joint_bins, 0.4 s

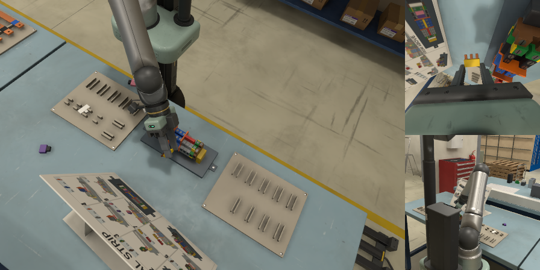R joints -23 38 25 103 -7 4 -60, 494 473 94, 31 57 -76, -89 -11 -45, 34. Torso joints 478. Base. Camera 811 676 840, -48 -18 -86, -52 85 12

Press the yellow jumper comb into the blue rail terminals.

80 111 87 167 204 35 175 0 128 128 128 128
